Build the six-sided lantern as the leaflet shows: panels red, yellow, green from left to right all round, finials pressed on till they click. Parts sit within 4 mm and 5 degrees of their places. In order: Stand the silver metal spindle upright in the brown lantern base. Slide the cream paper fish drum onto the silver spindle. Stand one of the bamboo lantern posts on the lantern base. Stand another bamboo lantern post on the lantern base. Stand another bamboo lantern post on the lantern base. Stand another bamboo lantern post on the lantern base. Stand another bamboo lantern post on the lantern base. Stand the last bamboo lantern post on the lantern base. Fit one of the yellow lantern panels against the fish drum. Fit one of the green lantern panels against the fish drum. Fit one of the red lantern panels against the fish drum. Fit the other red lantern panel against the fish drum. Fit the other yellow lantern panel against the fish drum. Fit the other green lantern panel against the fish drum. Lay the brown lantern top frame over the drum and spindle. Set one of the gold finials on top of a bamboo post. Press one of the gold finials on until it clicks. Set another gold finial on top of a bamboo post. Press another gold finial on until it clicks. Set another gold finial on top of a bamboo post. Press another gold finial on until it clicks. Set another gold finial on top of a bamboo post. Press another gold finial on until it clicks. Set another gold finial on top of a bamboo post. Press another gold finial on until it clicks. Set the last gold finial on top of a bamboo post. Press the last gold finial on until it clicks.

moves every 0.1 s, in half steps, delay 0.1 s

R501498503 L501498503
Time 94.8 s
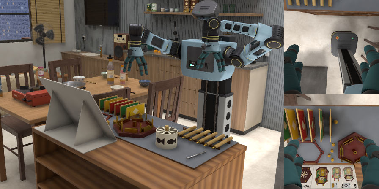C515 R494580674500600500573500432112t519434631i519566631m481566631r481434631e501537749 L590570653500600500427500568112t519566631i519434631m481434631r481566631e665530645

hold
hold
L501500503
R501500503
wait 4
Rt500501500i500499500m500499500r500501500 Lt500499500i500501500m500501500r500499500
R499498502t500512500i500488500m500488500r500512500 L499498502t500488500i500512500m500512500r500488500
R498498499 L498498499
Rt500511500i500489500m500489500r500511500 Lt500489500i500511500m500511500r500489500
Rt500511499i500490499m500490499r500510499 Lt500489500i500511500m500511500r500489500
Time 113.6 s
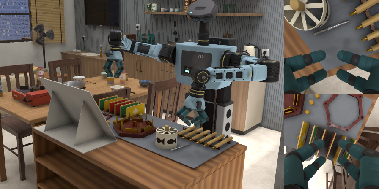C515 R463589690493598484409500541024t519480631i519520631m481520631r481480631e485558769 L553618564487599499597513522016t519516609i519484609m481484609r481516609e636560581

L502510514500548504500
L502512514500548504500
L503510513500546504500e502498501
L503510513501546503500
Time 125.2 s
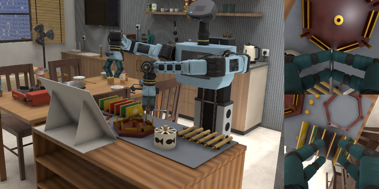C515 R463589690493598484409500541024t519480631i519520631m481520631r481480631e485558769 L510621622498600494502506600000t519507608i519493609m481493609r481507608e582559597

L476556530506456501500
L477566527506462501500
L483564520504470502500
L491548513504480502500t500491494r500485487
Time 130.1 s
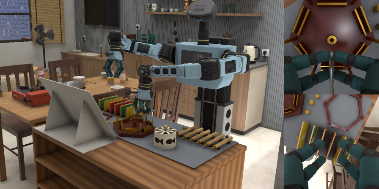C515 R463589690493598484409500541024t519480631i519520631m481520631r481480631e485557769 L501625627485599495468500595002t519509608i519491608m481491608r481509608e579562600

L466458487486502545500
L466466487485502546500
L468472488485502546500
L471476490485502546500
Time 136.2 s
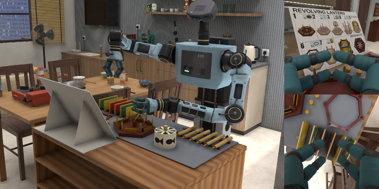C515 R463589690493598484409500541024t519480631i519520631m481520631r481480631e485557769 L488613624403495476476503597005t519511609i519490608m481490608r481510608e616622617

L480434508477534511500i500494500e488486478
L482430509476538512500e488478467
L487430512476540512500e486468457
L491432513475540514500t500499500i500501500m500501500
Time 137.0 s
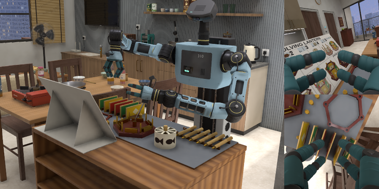C515 R463589690493598484409500541024t519480631i519520631m481520631r481480631e485557769 L483592629404481521515529595017t519517609i519483609m481484609r481517609e611613605

L513448509474538511500
L518452509474540511500
L521454506476540512500
L525458504476540512500
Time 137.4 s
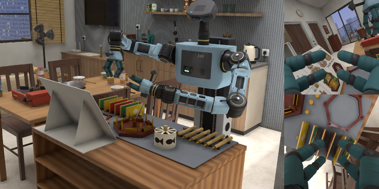C515 R463589690493598484409500541024t519480631i519520631m481520631r481480631e485557769 L485583631413480544533544584016t519516609i519484609m481484609r481516609e609603597

L528460503476540512500
L531464500473540513500e480466486
L536468496473540513500
L539470493474540511500
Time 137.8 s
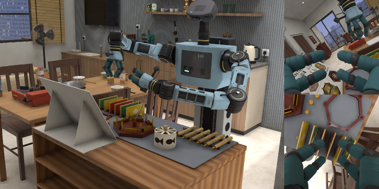C515 R463589690493598484409500541024t519480631i519520631m481520631r481480631e485557769 L490577632427482566546558567016t519516609i519484609m481484609r481516609e607596593

L541474490474540511500
L543476486476538512500
L546480481476538512500
L548482477476540512500
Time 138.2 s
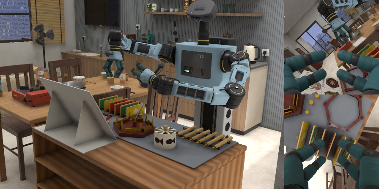C515 R463589690493598484409500541024t519480631i519520631m481520631r481480631e485558769 L497573630445489583554570546016t519516609i519484609m481484609r481516609e603591591

L548484475474540511500
L548488477472538511500
L543492481468534511500
L538496488464532509500
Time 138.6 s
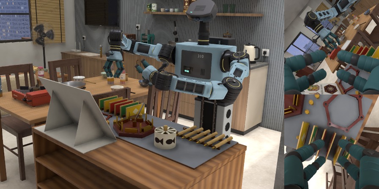C515 R463589690493598484409500541024t519480631i519520631m481520631r481480631e485558769 L505571626465499594557579522016t519516609i519484609m481484609r481516609e599584590

L530498499460526504500
L521502511456520502500
L512504522454514502500
L503506530453508501500
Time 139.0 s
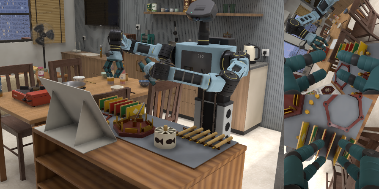C515 R463589690493598484409500541024t519480631i519520631m481520631r481480631e486558769 L509571626478520596556583495016t519516609i519484609m481484609r481516609e595576590

L494504539452502498500
L488502546452496498500
L486500545452492498500
L485498542453490499500
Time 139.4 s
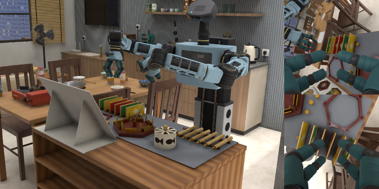C515 R463589690493599484409500541024t519480631i519520631m481520631r481480631e485558769 L508573633480546586556578472016t519516609i519484609m481484609r481516609e593568590

L485494537453488499500
L485492533453488499500
L487492529453490499500
L491492527452494498500
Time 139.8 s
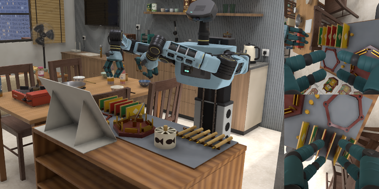C515 R463589690493599484409500541024t519480631i519520631m481520631r481480631e485558769 L505573639476568569559567455016t519516609i519484609m481484609r481516609e592559591

L494500524452498498500
L499512524452502498500
L503526521453508499500
L508542520455514500500
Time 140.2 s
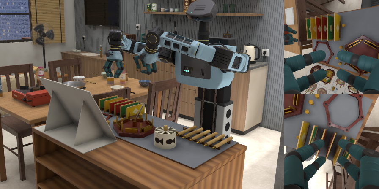C515 R463589690493599484409500541024t519480631i519520631m481520631r481480631e485558769 L503574642476585548560552439016t519516609i519484609m481484609r481516609e588549594

L513558518458520499500
L514574516461526498500
L517586515464532495500
L518596514469536495500
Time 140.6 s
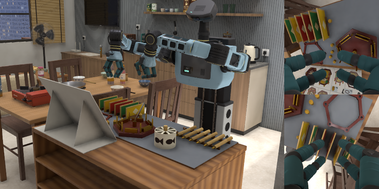C515 R463589690493598484409500541024t519480631i519520631m481520631r481480631e485557769 L505585645481594529552534422016t519516609i519484609m481484609r481516609e585545598

L517602511471536494500
L515604510471538494500
L513602509471538494500
L512600506471538494500
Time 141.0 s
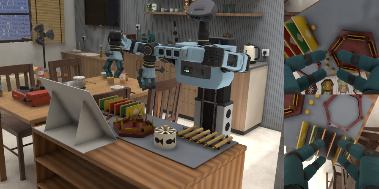C515 R463589690493599484409500541024t519480631i519520631m481520631r481480631e485557769 L507602646489598515534518408016t519516609i519484609m481484609r481516609e581549600

L511600505471538494500
L507598504471538494500e465542529
L504596504471538494500
L501594503471538494500
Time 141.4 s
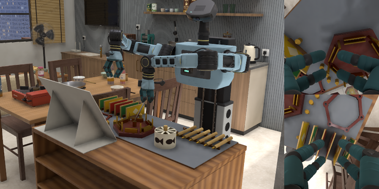C515 R463589690493598484409500541024t519480631i519520631m481520631r481480631e485557769 L508620647495600500512501401016t519516609i519484609m481484609r481516609e576554605

L498590504473538495500
L496584503473536495500
L495570502478530495500
L497552501481524497500
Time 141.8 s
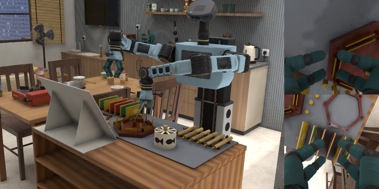C515 R463589690493598484409500541024t519480631i519520631m481520631r481480631e485557769 L508635647497599485490485402016t519516609i519484609m481484609r481516609e570560611

L497532501
L500516500495508502500
hold
hold
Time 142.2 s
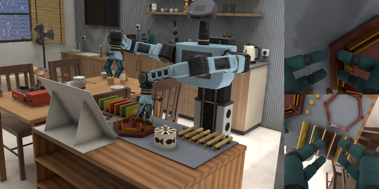C515 R463589690493598484409500541024t519480631i519520631m481520631r481480631e485557769 L507640647496598479482479404016t519516609i519484609m481484609r481516608e568562615

L499504502501500498500
Lr500500502
hold
Lt500501501r500500503
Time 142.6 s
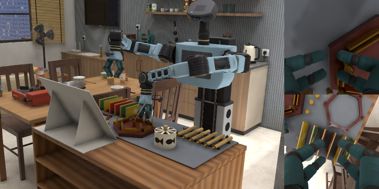C515 R463589690493598484409500541024t519480631i519520631m481520631r481480631e485557769 L507640647496598479482478404016t519515609i519484609m481484609r481516607e568562615

R502500496500498500500t500499500i500501500m500501500r500499500 L502498501
R503502486496492500500 L502484501
R505508469493484501500 L503464499r500500503
R507512450487476500500 L507440499t500501500
R511514434483466503500 L517420497503496499500r500500499
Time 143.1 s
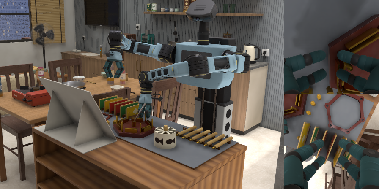C515 R463589688494598482407501537025t519479631i519521631m481521631r481479631e485557769 L507638647496598479481479404016t519516610i519484609m481484609r481516610e568561615

R514516424479460501500 L538410497504490500500
R516516420477458502500 L557404493505484498500
R519516418477458502500 L577404485507478499500t500499499
R523516420477458502500 L588408477508474497500t500499500
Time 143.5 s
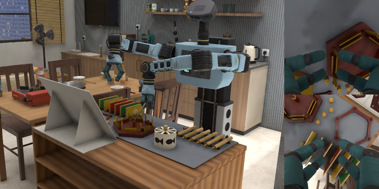C515 R464592676498596472401503516026t519479631i519521631m481521631r481479631e482555764 L512625647496598481485480403017t519517609i519484609m481484609r481516609e572554610

R525516423477458502500 L593414462510472498500
R526516426475458501500 L595422450510470498500
R528518427474458498500 L592432434512468499500
R532518429472458497500 L589442422512466499500
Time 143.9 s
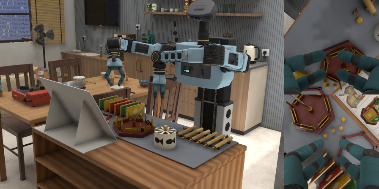C515 R468595662506592460400503492026t519479631i519521631m481521631r481479631e480554758 L526610641498599485500485401016t519516609i519484609m481484609r481516609e584547598

R533520431472458497500e488498467 L585454408512466499500
R536520433471460496500 L582460400512466499500
R538520439471462494500 L579464397512466499500
R541522442471462492500 L578466396510466498500
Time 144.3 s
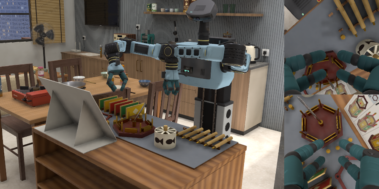C515 R473598650519585450406502467026t519479631i519521631m481521631r481479631e477554753 L540602627500600492519492402016t519516609i519484609m481484609r481516609e603545587

R541522447469462491500 L573468400510468498500
R541522451470462489500 L567470408509470500500
R542520456468464488500 L553476426507476499500
R542520461468464488500 L540482448504482500500
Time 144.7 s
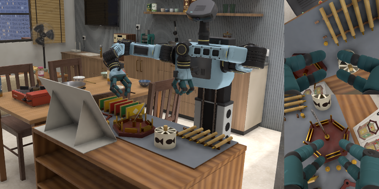C515 R480602640535574443415499447026t519479631i519521631m481521631r481479631e475557747 L552597610500600498537498407016t519516609i519484609m481484609r481516609e622547582

R542520465468464488500 L523488472
R540518471471464487500 L511494488
R539516475471464487500
R538516479472466488500
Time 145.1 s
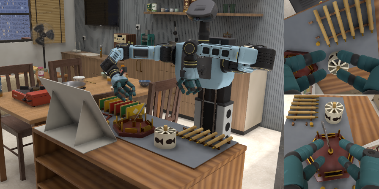C515 R487605634553561441429494430026t519479631i519521631m481521631r481479631e474563741 L556594603500600501544500410016t519516609i519484609m481484609r481516609e629548582

R539518481474470489500
R539518480479476492500
R540520478487486495500
R536520478
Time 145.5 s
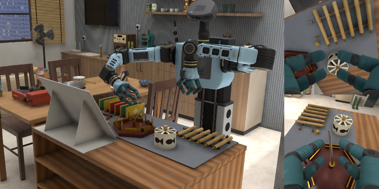C515 R493608630567548444442487420026t519479631i519521631m481521631r481479631e474569735 L556594603501600500544500410016t519516609i519484609m481484609r481516609e629548582

R525514486496498498500
hold
hold
hold
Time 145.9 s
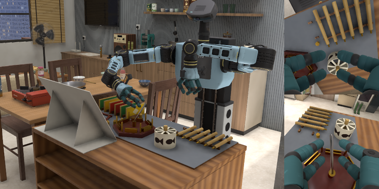C515 R498611627569546444444485418026t519479631i519521631m481521631r481479631e474571732 L556594603501600500544500410016t519516609i519484609m481484609r481516609e629548582

R509506496
R514512489501500503500
R521516486
R524518483
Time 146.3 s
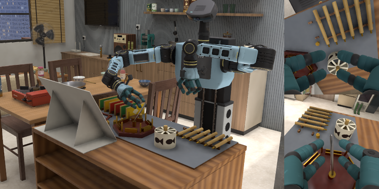C515 R499612626569546444444485418026t519479631i519521631m481521631r481479631e474572731 L556594603501600500544500410016t519516609i519484609m481484609r481516609e629548582

R524516483
R521514486499500502500
R513508491
hold
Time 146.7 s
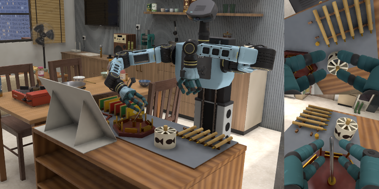C515 R502615623569547444444484418026t519479631i519521631m481521631r481479631e474573728 L556594603501600500544500410016t519516609i519484609m481484609r481516609e629548582

hold
hold
Rt500506500i500494500m500494500r500506500
hold
Rt500506500
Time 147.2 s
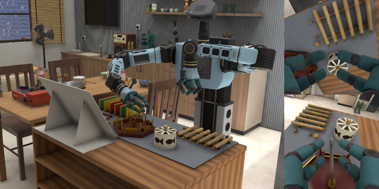C515 R503615622569547444445484418024t519480631i519520631m481520631r481480631e474573728 L556594603501600500544500410016t519516609i519484609m481484609r481516609e629548582

Rt500506500i500494500m500494500r500506500
Rt500506500i500494500m500494500r500506500
Rt500506500i500494500m500494500r500506500
Rt500506500i500494500m500494500r500506500
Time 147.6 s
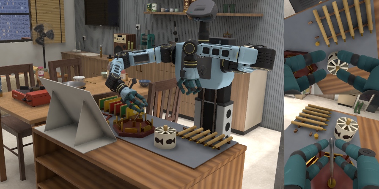C515 R503615622569547444445484418008t519488632i519513631m481513631r481487631e474573728 L556594603501600500544500410016t519516609i519484609m481484609r481516609e629548582

Rt500501500i500499500m500499500r500503500
Rt500506497i500491496m500492496r500508496
Rt500510495i500484492m500484492r500514493
Rt500514493i500479489m500479489r500519489
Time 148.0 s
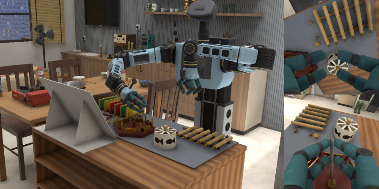C515 R503615622569547444445484418004t519490632i519511632m481511632r481490632e474573728 L556594603501600500544500410016t519516609i519484609m481484609r481516609e629548582

Rm500480490
hold
Rt500512494r500518491
hold
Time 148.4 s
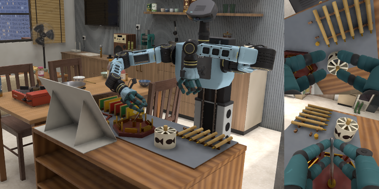C515 R503615622569547444445484418002t519492631i519510631m481510631r481491631e474574728 L556594603501600500544500410016t519516609i519484609m481484609r481516609e629548582

hold
R504494502
R506490501
R504486500500500496500
R501484503496500489500e503516499
R491484504494500481500e505532503
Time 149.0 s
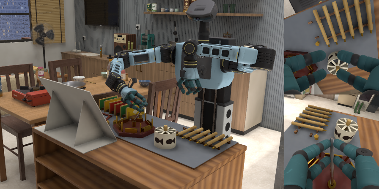C515 R504614622569546444444484418002t519492631i519510631m481510631r481491631e474573728 L556594603501600500544500410016t519516609i519484609m481484609r481516609e629548582

R483484507491500473500e509546505
R475488510489500465500e513554502
R470490511486500461500e516560499
R466492514485500459500e520562497
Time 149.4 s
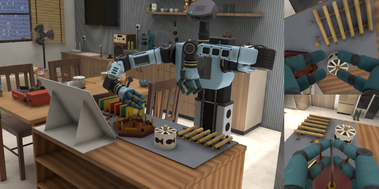C515 R501611623574534443443489419002t519492631i519510631m481510631r481491631e475579729 L556594603501600500544500410016t519516609i519484609m481484609r481516609e629548582

R466494514485500459500e522562491
R471496512486500461500e524558488
R475500510488500467500e523550485
R482500509490500475500e521540486
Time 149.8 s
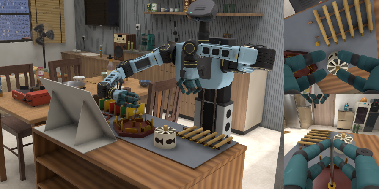C515 R495610625580511441441496419002t519492631i519510631m481510631r481491631e478589728 L556594603501600500544500410016t519516609i519484609m481484609r481516609e629548582

R488500505495500484500e515528488
hold
R499500502498500495500
hold
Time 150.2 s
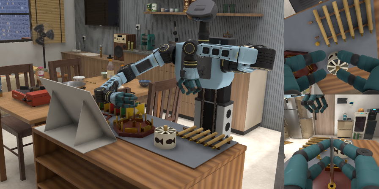C515 R493610626580499441441499420002t519492631i519510631m481510631r481491631e481595727 L556594603501600500544500410016t519516609i519484609m481484609r481516609e629548582

hold
hold
R504498502
R504498502497500501500
R504498502
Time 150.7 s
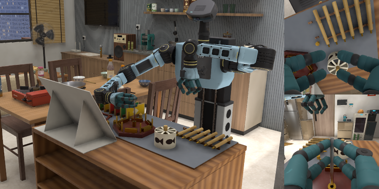C515 R493610626580498441441500420002t519492631i519510631m481510631r481491631e481595726 L556594603501600500544500410016t519516609i519484609m481484609r481516609e629548582

hold
R504504502e506512496
R504510502e510518494
R502514501e513520493
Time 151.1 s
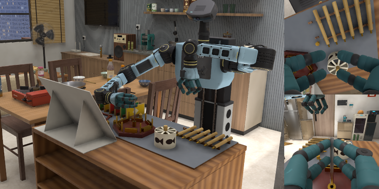C515 R493610626580498441441499420002t519492631i519510631m481510631r481491631e482596726 L556594603501600500544500410016t519516609i519484609m481484609r481516609e629548582

R502518501e512518490
R502522501e512516490
R504528502e514518489
R502530501e515518488
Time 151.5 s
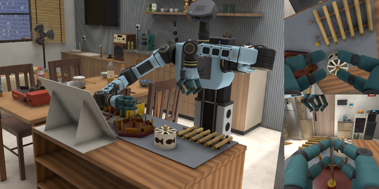C515 R493614626580497441441499420002t519492631i519510631m481510631r481491631e483599726 L556594603501600500544500410016t519516609i519484609m481484609r481516609e629548582

R502530501e514518485
R502520501
hold
hold
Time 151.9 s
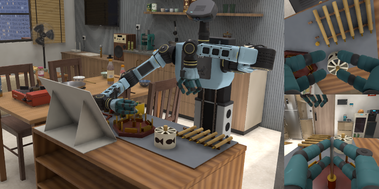C515 R493618626581497441441499419002t519492631i519510631m481510631r481491631e486602724 L556594603501600500544500410016t519516609i519484609m481484609r481516609e629548582

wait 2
Lt500502503i500499503m500499503r500502503
Lt500512513i500489513m500488513r500512513
Lt500528521i500470522m500470522r500530522
Lt500539518i500458519m500458519r500542519
